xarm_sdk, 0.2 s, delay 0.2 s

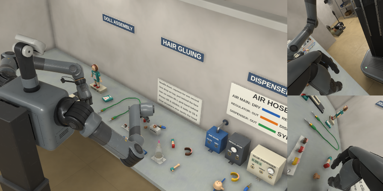R 615 -232 72, 34 -11 -93, 61 78 13, 11, tips 17 27 124, 25 65 125, 6 44 75, -13 40 66. L 436 77 157, -1 -1 -100, 49 87 -1, 10, tips 17 -27 124, 25 -65 125, 6 -44 75, -13 -40 66. Camera -739 -1003 1334, 71 41 -58, 50 -87 -1
right.set_servo_cartesian([614.7, -231.7, 72.3, 171.8, 19.6, 139.3])
right.set_gripper_position(95)
right.move_thumb(16.8, 27.4, 123.8)
right.move_index(25.2, 65.4, 125.1)
right.move_middle(5.6, 43.9, 74.8)
right.move_ring(-13.1, 40.0, 66.5)
left.set_servo_cartesian([435.7, 77.3, 157.0, -179.3, -0.1, 150.6])
left.set_gripper_position(93)
left.move_thumb(16.7, -27.4, 123.6)
left.move_index(25.2, -65.2, 124.7)
left.move_middle(5.6, -43.7, 74.7)
left.move_ring(-13.1, -40.3, 66.3)

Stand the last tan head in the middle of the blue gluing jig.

right.set_servo_cartesian([614.5, -231.7, 65.6, 172.0, 19.7, 139.1])
right.move_thumb(16.8, 27.7, 123.8)
right.move_index(25.3, 65.4, 125.1)
right.move_middle(5.6, 43.9, 75.0)
right.move_ring(-13.3, 40.0, 66.6)
left.set_servo_cartesian([435.9, 80.5, 154.2, -179.5, -0.4, 150.3])
left.set_gripper_position(95)
left.move_thumb(16.9, -27.6, 123.5)
left.move_index(25.3, -65.1, 124.7)
left.move_middle(5.6, -43.7, 74.8)
left.move_ring(-13.3, -40.6, 65.8)
